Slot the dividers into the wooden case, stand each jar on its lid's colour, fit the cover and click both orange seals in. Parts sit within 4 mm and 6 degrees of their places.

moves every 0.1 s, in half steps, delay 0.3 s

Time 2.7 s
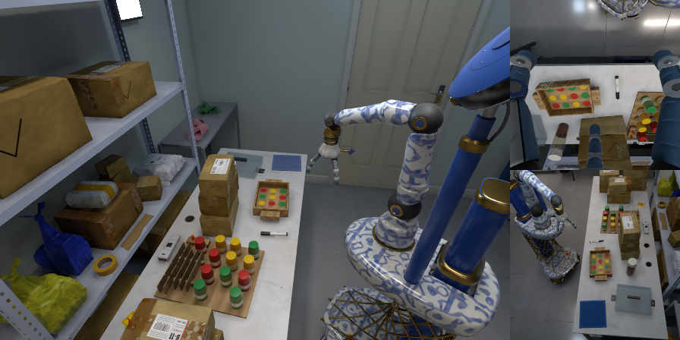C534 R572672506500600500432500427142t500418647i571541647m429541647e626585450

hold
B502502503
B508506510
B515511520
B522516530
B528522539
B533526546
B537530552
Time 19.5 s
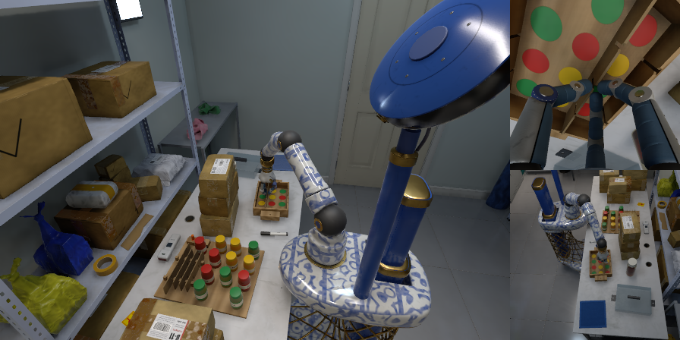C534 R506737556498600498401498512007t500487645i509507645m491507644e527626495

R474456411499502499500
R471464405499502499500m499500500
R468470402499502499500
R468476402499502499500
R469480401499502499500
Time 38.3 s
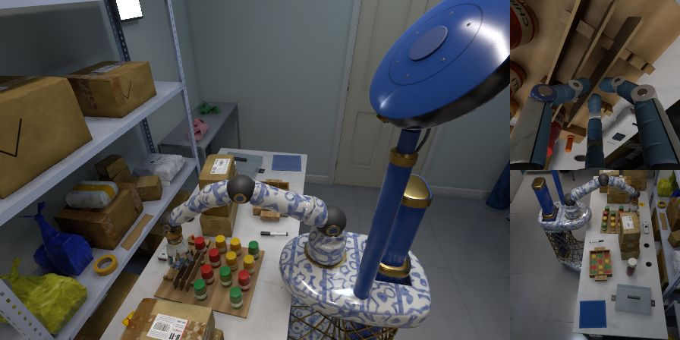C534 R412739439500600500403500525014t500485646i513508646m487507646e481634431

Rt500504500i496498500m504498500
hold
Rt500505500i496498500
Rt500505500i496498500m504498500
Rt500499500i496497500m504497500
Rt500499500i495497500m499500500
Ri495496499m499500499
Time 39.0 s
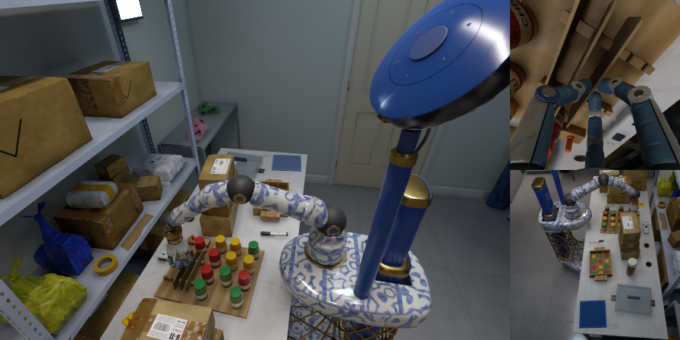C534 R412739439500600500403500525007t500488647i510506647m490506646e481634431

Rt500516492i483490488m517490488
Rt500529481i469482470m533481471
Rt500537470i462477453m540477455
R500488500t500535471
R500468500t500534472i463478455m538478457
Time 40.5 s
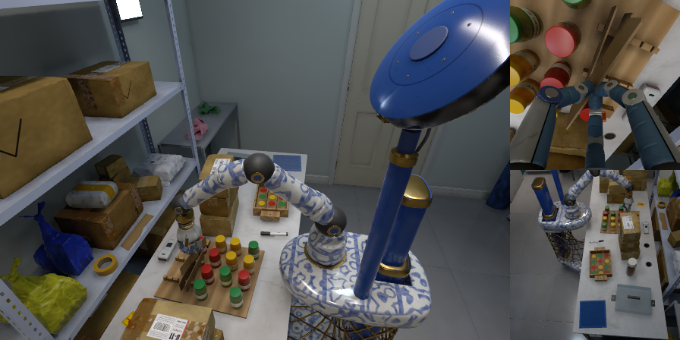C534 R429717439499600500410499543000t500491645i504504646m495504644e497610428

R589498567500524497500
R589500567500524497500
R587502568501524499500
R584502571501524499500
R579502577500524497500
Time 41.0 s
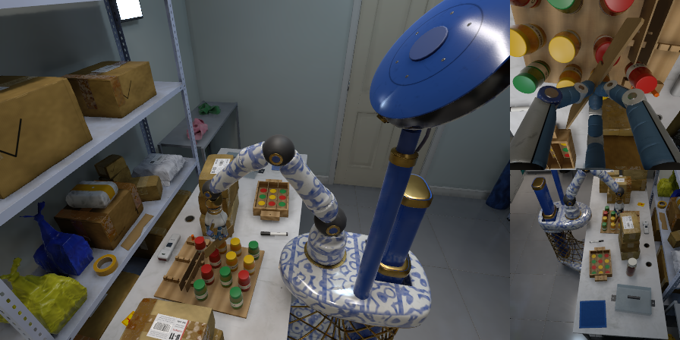C534 R454714455499600500422500562000t500492645i504504646m495504644e512598433

R572502581500524497500
R565500585501524499500
R557500592501524499500
R549502598500524500500
R545502599500522500500
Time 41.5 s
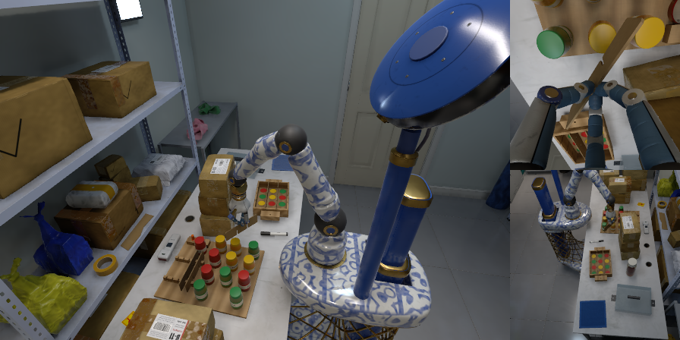C534 R477714475500600500438500579000t500492645i504504646m495504644e522594440

R543500601501522499500
R540500601501524499500
R538500601501524499500
R538500603503524500500
R538500603503524500500
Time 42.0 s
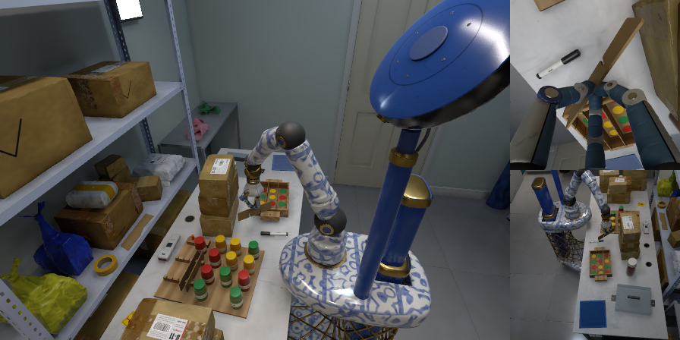C534 R491715502500600499457500590000t500492645i504504646m495504644e522597451

R539500602501524501500
R538502601501522501500
R538504601501522499500
R538506601501524499500
R538510601501524501500
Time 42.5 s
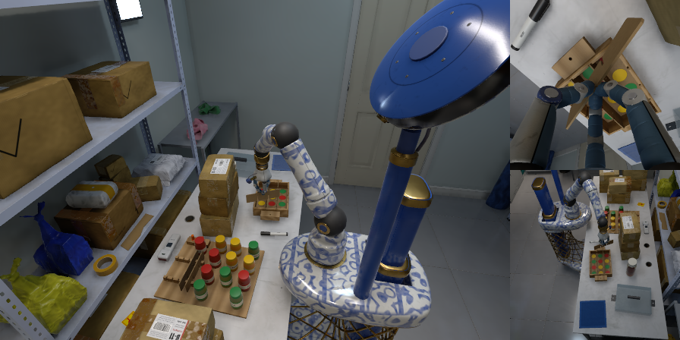C534 R501715530500600500479500598000t500492645i504504646m495504644e519605467

R536518596501522501500
R532528586503522500500
R525534568503518500500
R514536545501512501500
R507528524501508501500
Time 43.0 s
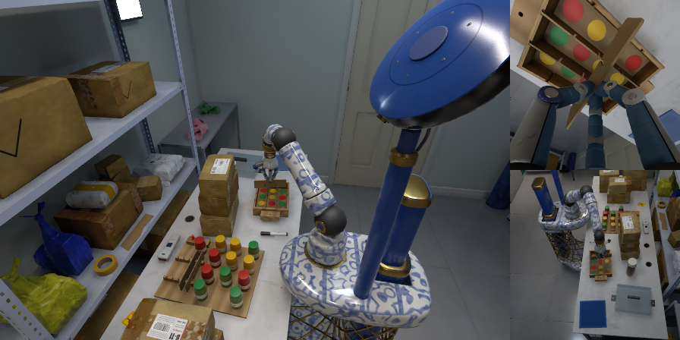C534 R512717558500600499501501600000t500492645i504504646m495504644e520619486

hold
hold
hold
hold
R499500501501500496500
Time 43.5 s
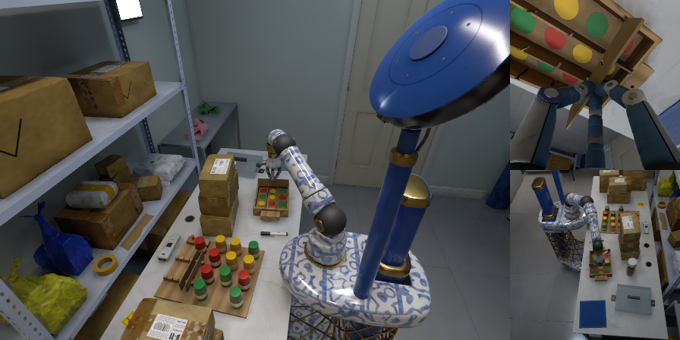C534 R516725569500600499513501599000t500492645i504504646m495504644e522630495

R497500503503500492500
R494504503503500492500
R499508501
R500510500
R500510500499500499500
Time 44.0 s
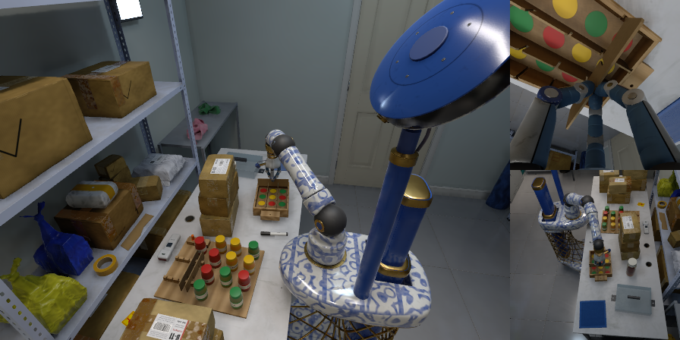C534 R515725570503600501512499599000t500492645i504504646m495504644e520631494

R500510500
R500512500
R500512500
R497508500
R494504500
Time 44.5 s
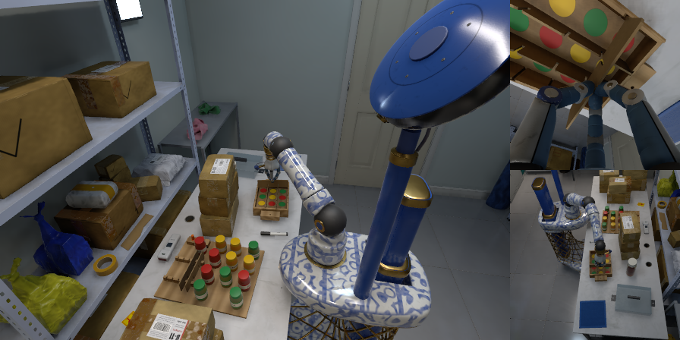C534 R515728570505600501513498599000t500492645i504504646m495504644e519633495

R496502501500500503500
R500504500501500504500
R503506500501500507500
R504506499501500507500
R503508500500500506500
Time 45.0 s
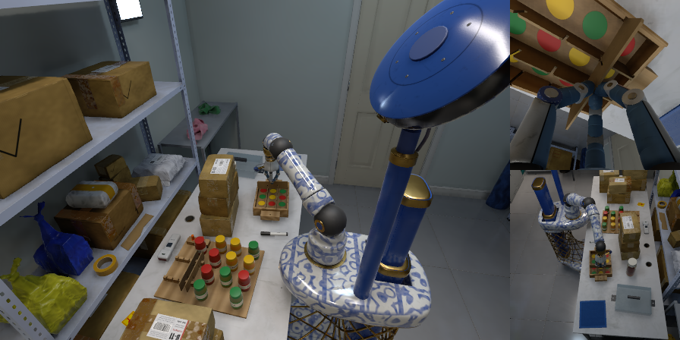C534 R515730570505600501513499599000t500492645i504504645m495504644e519634496

R501510499
R501512499
R500512500
R501512501
R501510501
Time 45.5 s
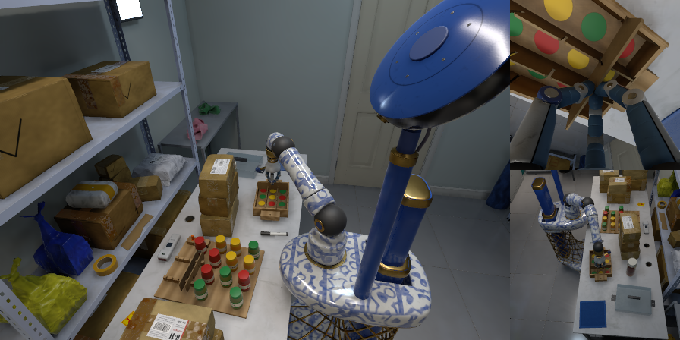C534 R515732570500600501513499599000t500492645i504504645m495504644e521633496

R501510499e493506499
R501510499
R500512500
R499512501
R500510500
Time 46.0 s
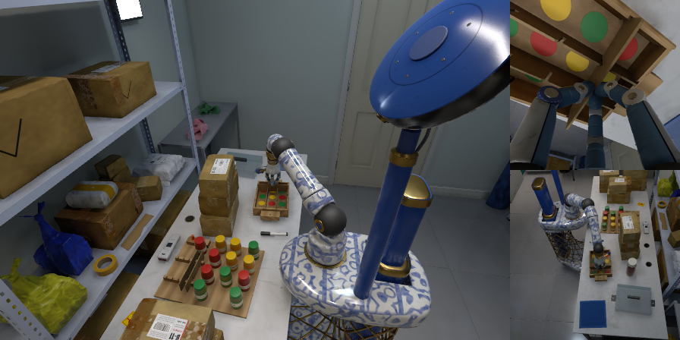C534 R515735570500600501513499599000t500492645i504504645m495504644e520635497

R500510500
R500510500
R500510500
R500512500
R500510500
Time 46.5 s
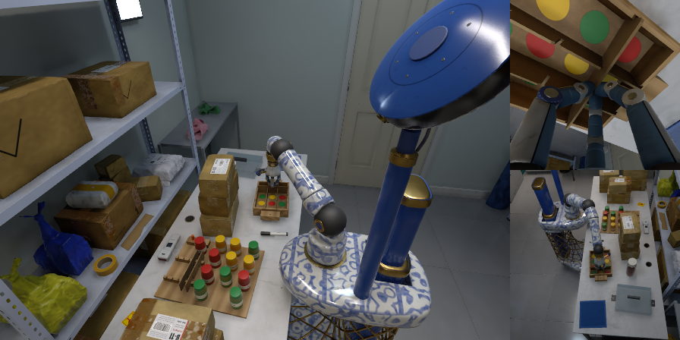C534 R515738570500600501513499599000t500492645i504504645m495504644e520637498

R500500500
hold
R500500500
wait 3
Rt500531476i465479460m535479462
Rt500515491i481489485m519489486
Rt500499500i499500500m501500500
Ri501500500m499500500
Rt500499500i501501500m499501500
Rt500499499i501501499m499501499
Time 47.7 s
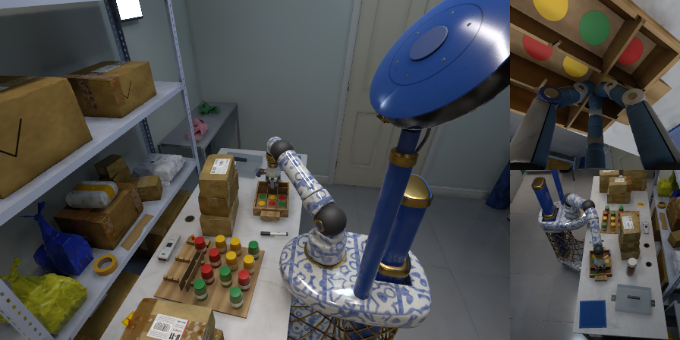C534 R515740570500600501513499599000t500491645i504504646m495504645e520638498

Rt500497499i502501499m498501499
hold
hold
R500484500t500500501i504502501m497501501
R500464500t500500501i505502501m497501502
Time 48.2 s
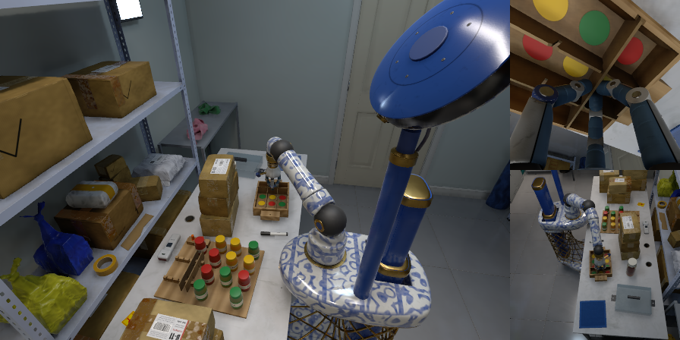C534 R515740570500600501513499599006t500487645i507506646m492506645e520638498

R496450484500494500500t500499501m497501502
R487444465500488500500m497501501
R476448439500482500500
R469460418500478500500i501500500
R465474405499476499500
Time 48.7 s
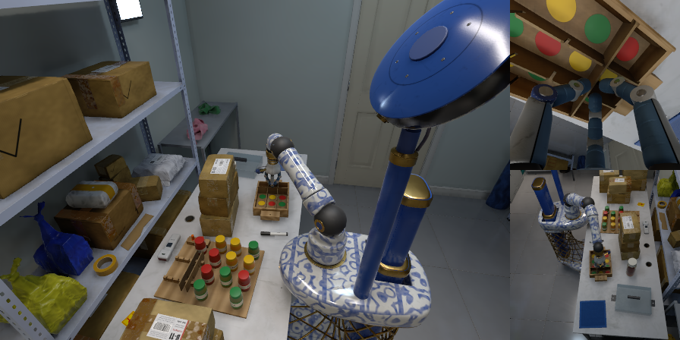C534 R515732568500600502509499600012t500486646i512508646m488507646e520633496

R464482401499474499500
R462490399499474499500
R464494398499476499500
R464496398499476499500
R462496399499474499500
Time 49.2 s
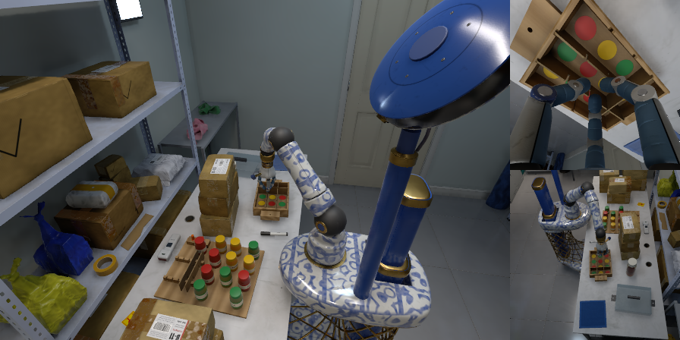C534 R506723544499600502487498599014t500485646i513508646m487508646e517615479

R462496399499474499500
R462496399497476500500
R462498399497476500500
R461498401499474499500
R458496401499474499500
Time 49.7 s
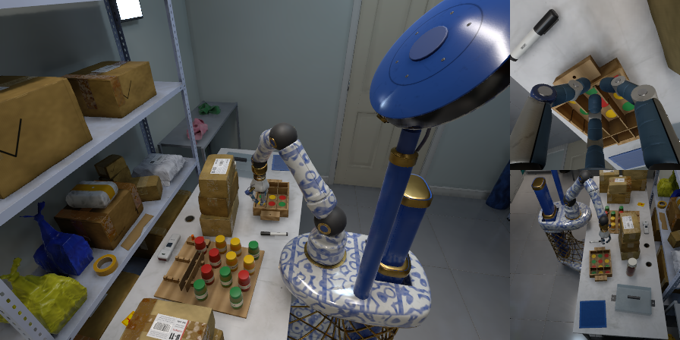C534 R496722516500600502464498593015t500485646i513508647m487508646e517603462

R458498401497476500500
R455498404497476500500
R450496406499476499500
R440496411500476500500
R430496420499474501500
